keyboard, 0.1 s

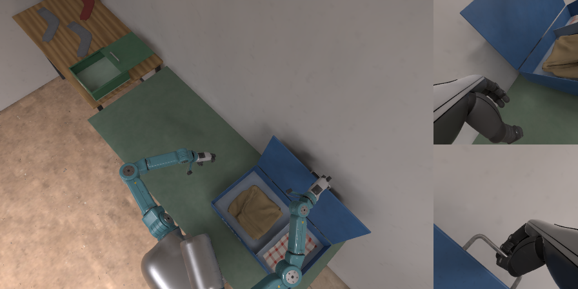R 573 1313 411, 57 66 49, 50 -75 43, 0, tips 15 41 122, 22 48 124, 5 48 122. L 12 1595 592, 13 99 5, -93 14 -35, 51, tips 15 -14 125, 21 -80 125, 4 -79 125. Base. Camera 1827, 4 91 41, 100 -4 0

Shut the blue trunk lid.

R> a8 s7 middle 0 -2 0
